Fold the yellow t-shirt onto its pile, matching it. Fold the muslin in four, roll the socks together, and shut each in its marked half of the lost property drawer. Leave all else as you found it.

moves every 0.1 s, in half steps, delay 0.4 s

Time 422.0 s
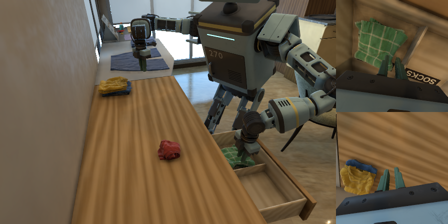C533 R461616543500600500571500429015e468563620 L579674420497599510535511407018e652591416

L496464501497490499500
L498476501497492499500
L498488501
hold
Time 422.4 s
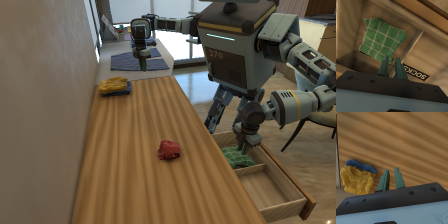C533 R461616543500600500571500429015e468563620 L578664420497600507545508411018e654588415

L500500500
hold
L500500500500500500522
L501502502500494500500
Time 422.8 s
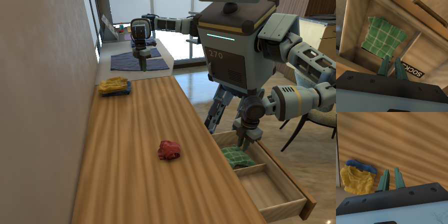C533 R461616543500600500571500429015e468563620 L578661420497600506549507413018e654587415

L500504504499486498500
L500504506499476498500
L498504507499468498500
L500506506499466498500
L501508508499468498500
L499508509497468499500
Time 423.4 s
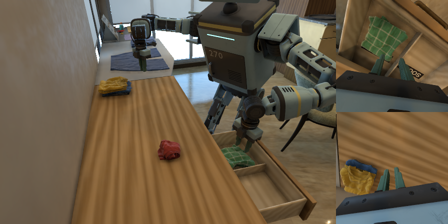C533 R461615543500600500571500429015e468563620 L578661421497600506555506417040e654587415

L499510509497466499500
L500510506499466496500
L500510506499466496500
L500508504499466498500
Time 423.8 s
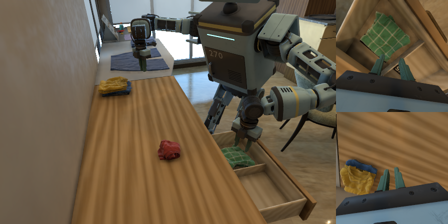C533 R461616543500600500571500429015e468563620 L578663422497600504574505433040e653589416

L500510504499468498500e495500498
L501510504497468499500
L499510503497466499500
L501516504499466498500
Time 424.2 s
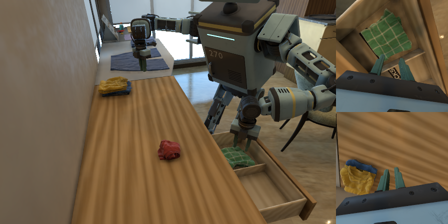C533 R461616543500600500571500429015e468563620 L578665424499600502589502454040e652591416

L501520502499466498500
L501526502500466500500
L501530502500468500500
L501534502500468500500
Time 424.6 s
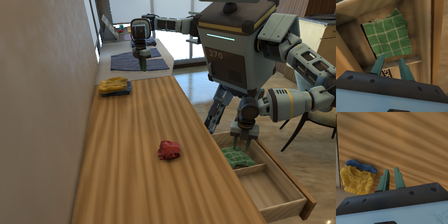C533 R461616543500600500571500429015e468563620 L578667424500600500598500478040e651592416

L501536502500468500500
L501530502500474500500
L500522500500482500500
L500512500500490500500
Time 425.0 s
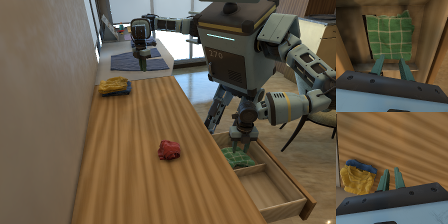C533 R461615543500600500571500429015e468563620 L578673425500600500600500503040e650595417

hold
hold
hold
L500502500
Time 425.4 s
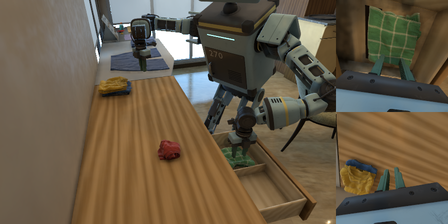C533 R461615543500600500571500429015e468563620 L578679425500600500598500521040e650598417

L499506498
L499508496
L500510496
L503510497
L503510497
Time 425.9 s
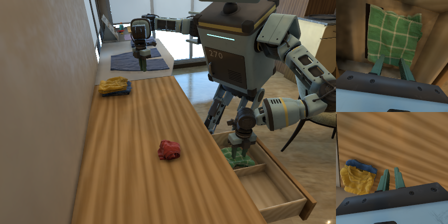C533 R461616543500600500571500429015e468563620 L578680425500600500598500521040e649598417

L500510496498500501500
L500512494
L500510494
L500510496
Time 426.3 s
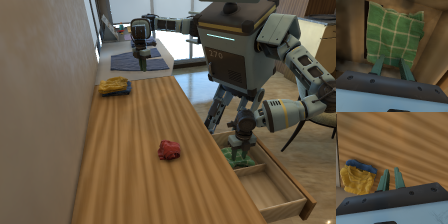C533 R461616543500600500571500429015e468563620 L578681424500600501598499521040e649598418

L500510496
L502510495
L502510493
L502510493
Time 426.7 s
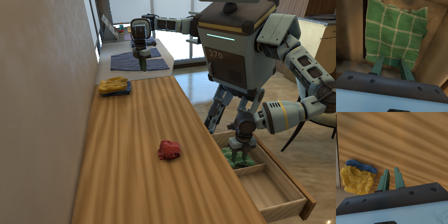C533 R461616543500600500571500429015e468563620 L578684423500600500598500521040e649599418

L502508493
L502508493
L503508492
L503508492
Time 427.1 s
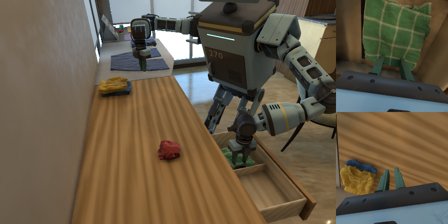C533 R461616543500600500571500429015e468563620 L578686421500600500598500521040e649600418

L503508490
L501508491
L502508493
L502508493
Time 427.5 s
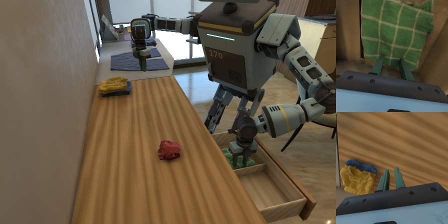C533 R461616543500600500571500429015e468563620 L579688420500600500598500521040e648600418

L502506493
L502504493
hold
hold
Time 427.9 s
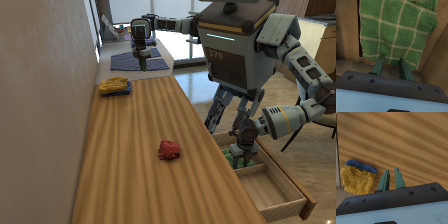C533 R461616543500600500571500429015e468563620 L579690418500600500598500521040e648601418

hold
L500492500
L501482502
L501468502
L501460502
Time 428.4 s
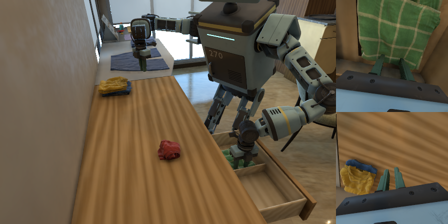C533 R461616543500600500571500429015e468563620 L579690417500600500598500521040e648601419

L500458500
L500458500
L498466501501500502500
L501476502
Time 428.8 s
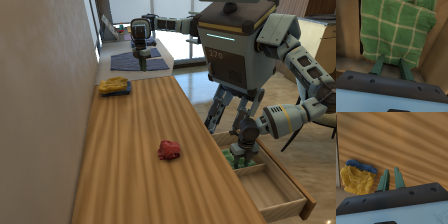C533 R461616543500600500571500429015e468563620 L580685418500600500598500521040e650598418

L501488502
L500496500
hold
hold
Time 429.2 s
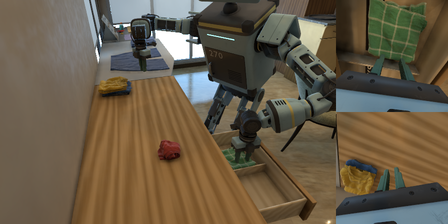C533 R461616543500600500571500429015e468563620 L580677418499600500598501521040e652595417

L499480498500500500540
L497456499500500500540
L494430500499500498540
L490416502501500497540
L483408500502500499534
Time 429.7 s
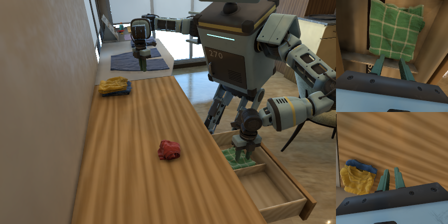C533 R461616543500600500571500429015e468563620 L580676418499600500598501521040e652594417

L473412498
L449428496e457492484
L428444496
L414458495
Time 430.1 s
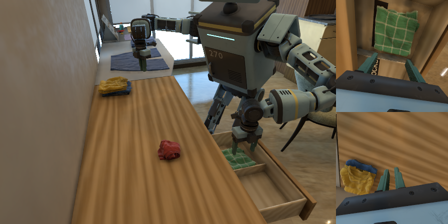C533 R461615543500600500571500429015e468563620 L578662418500600500598500521084e653590416

L410468495499502498500
L407474493
L405480494
L405490492
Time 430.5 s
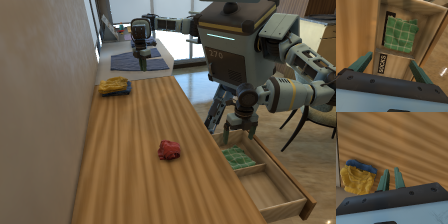C533 R461615543500600500571500429015e468563620 L566645417500600500598500521104e640589412

L405496492501502502500
L405500494
L405502494498502501500
L405502494498504501500
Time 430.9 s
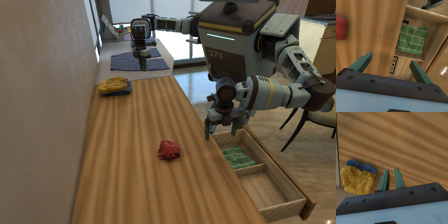C533 R461616543500600500571500429015e468563620 L546640416501600500598499520104e619592412

L405504492
L406504492498502501500
L409506493
L425506495498502501500
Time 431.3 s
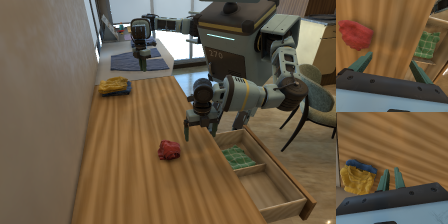C533 R461615543500600500571500429015e468563620 L525640414501600500598499519104e598591416

L447504495
L473502496
hold
hold
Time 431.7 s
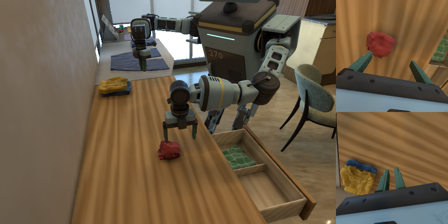C533 R461616543500600500571500429015e468563620 L505641413501600500599499517104e578588426

hold
L496510501501500502506
L491518504
L489530504
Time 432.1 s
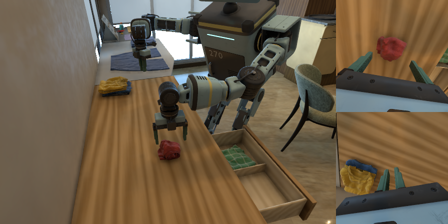C533 R461616543500600500571500429015e468563620 L500641412501600500599499517104e574587429

L489538504500502500500
L491544506
L495544504
L499544503
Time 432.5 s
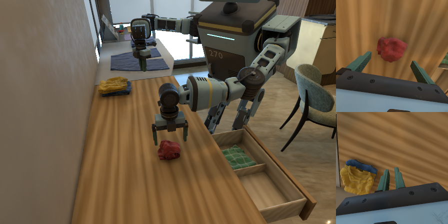C533 R461616543500600500571500429015e468563620 L499644412500600500599500517110e573588430

L500542500
L500536500
L498526501
L500512500
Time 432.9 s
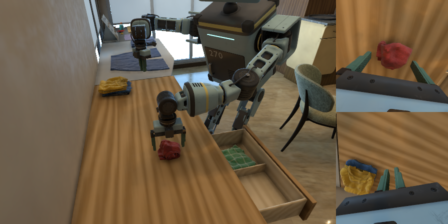C533 R461616543500600500571500429015e468563620 L497653413500600500599500516110e571591434

L500504500
hold
hold
hold
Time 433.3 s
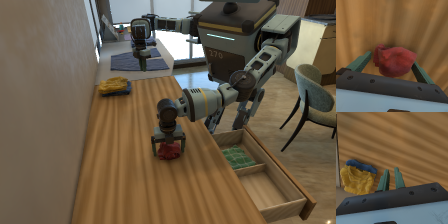C533 R461616543500600500571500429015e468563620 L497660413500600500599500516110e570594436

L498500501500500500497
L497500499500500500496
L497500499
L497500499500500500497
hold
L498500501500500500497
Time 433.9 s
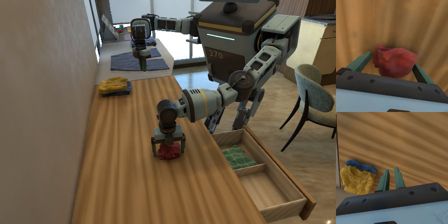C533 R461616543500600500571500429015e468563620 L497660413500600500599500516106e569593436

hold
L500500500500500500497
hold
L500500500500500500497
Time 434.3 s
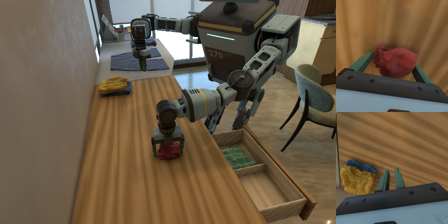C533 R461616543500600500571500429015e468563620 L496660413500600500599500516100e569593437

hold
L500500500500500500497
hold
L497500499500500500497
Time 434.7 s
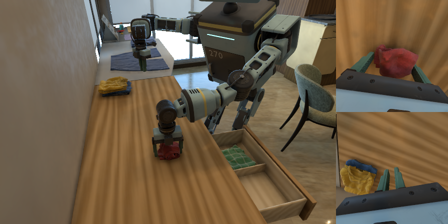C533 R461616543500600500571500429015e468563620 L496660413500600500599500516094e569593437

hold
L496500500500500500497
L496500500
L497500499500500500497
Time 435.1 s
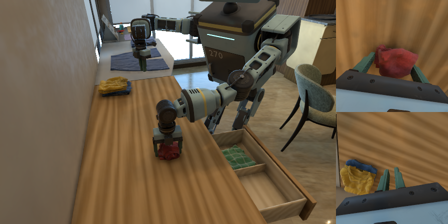C533 R461615543500600500571500429015e468563620 L496660413500600500599500516088e568593437

hold
L500500500500500500497
hold
L500500500500500500497
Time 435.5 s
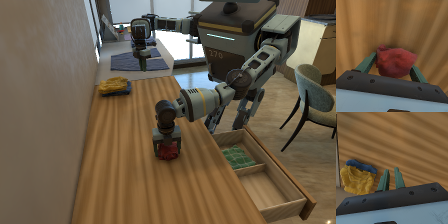C533 R461616543500600500571500429015e468563620 L495660413500600500599500516082e567593438

hold
L500500500500500500497
hold
L500500500500500500497
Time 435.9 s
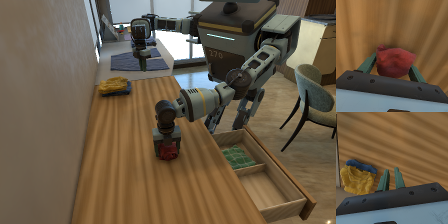C533 R461616543500600500571500429015e468563620 L495660413500600500599500516076e567593438

hold
L500500500500500500497
hold
L500500500500500500497
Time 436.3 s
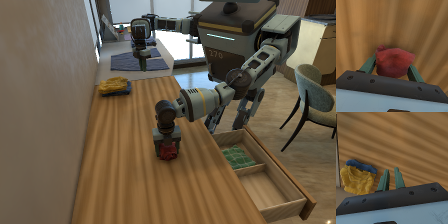C533 R461616543500600500571500429015e468563620 L495660413500600500599500516070e567593438

hold
L500500500500500500497
hold
L500500500500500500497
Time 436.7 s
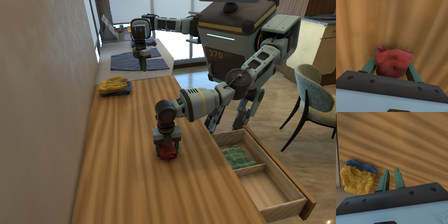C533 R461616543500600500571500429015e468563620 L495660413500600500599500516064e567593438

hold
L500500500500500500497
hold
L500500500500500500497
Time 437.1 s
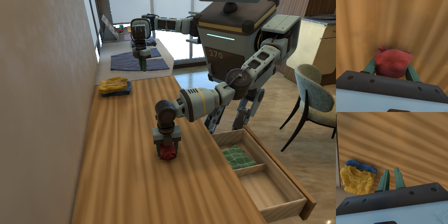C533 R461616543500600500571500429015e468563620 L495660413500600500599500516058e567593438

hold
hold
hold
L500500500500500500497
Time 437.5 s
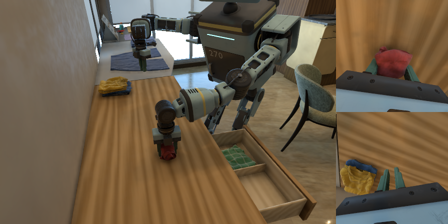C533 R461616543500600500571500429015e468563620 L495660413500600500599500516052e567593438

L500500500500500500509
L500500500500500500497
hold
L500500500500500500497
hold
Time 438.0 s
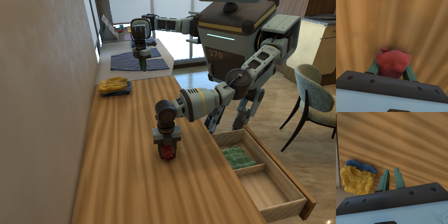C533 R461616543500600500571500429015e468563620 L495660413500600500599500516052e567592438

L500500500500500500497
hold
L500500500500500500497
hold
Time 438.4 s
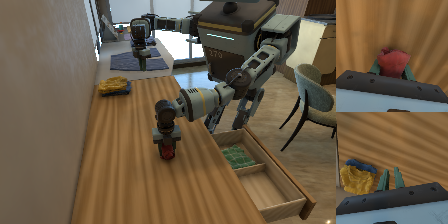C533 R461616543500600500571500429015e468563620 L495660413500600500599500516044e567592438

L500500500500500500497
hold
L500500500500500500497
hold
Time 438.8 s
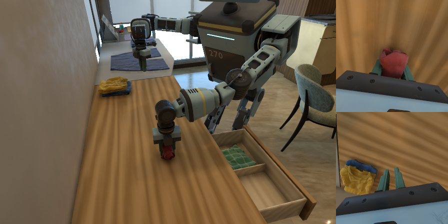C533 R461616543500600500571500429015e468563620 L495660413500600500599500516038e567592438

hold
hold
hold
hold
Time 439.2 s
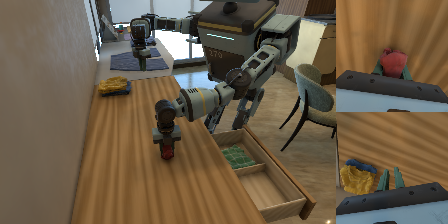C533 R461616543500600500571500429015e468563620 L495660413500600500599500516033e567592438

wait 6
L500494500
L500488500
L503478501
L504474500
L507472502
L513476506
L517478506
L521482509
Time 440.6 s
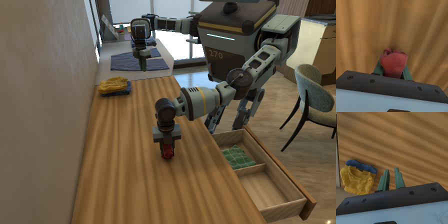C533 R461616543500600500571500429015e468563620 L495657413500600500599500516033e568592436

L518486508
L515492505
L507496502500498500500
hold
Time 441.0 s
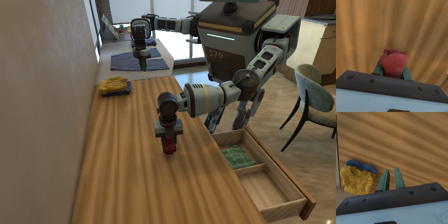C533 R461616543500600500571500429015e468563620 L498652414500600500599500516033e573591432

hold
L513498495500500500497
L529496491500500500496
L547496484
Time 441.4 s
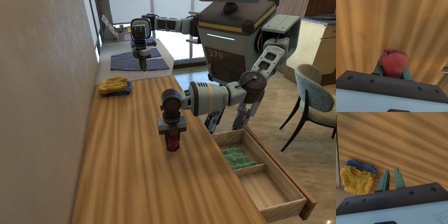C533 R461616543500600500571500429015e468563620 L501650415500600500599500517033e577591428

L557496480500500500497
L562496478500498500500
L565496479
L565496479
